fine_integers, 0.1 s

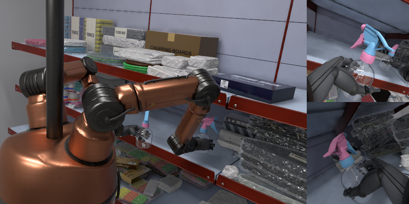R 600 -210 1230, 81 51 -30, 53 -85 -1, 62, tips 12 2 104, 17 76 105, 3 77 105, -11 78 102. L 423 -20 1228, 36 -86 -35, -92 -38 -1, 61, tips 12 -2 104, 18 -76 105, 3 -77 105, -10 -77 102. Camera -484 -770 1720, 75 60 -27, 64 -76 10
60043,-21032,122957,-22064,-6202,-16211,6228,1219,157,10447,1705,7591,10520,275,7700,10506,-1100,7822,10172,42251,-2011,122817,17957,-12133,12560,6142,1222,-203,10442,1774,-7551,10549,324,-7657,10529,-1048,-7668,10205

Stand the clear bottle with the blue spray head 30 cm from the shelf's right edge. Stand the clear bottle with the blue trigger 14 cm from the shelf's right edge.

60124,-21659,122991,-22087,-6151,-16234,4787,1242,3466,9982,1675,5951,10496,313,6829,10432,-986,7339,10214,44253,-2730,122783,17942,-12164,12608,4678,1359,-3502,10040,1725,-5658,10456,321,-6631,10442,-1000,-7089,10208
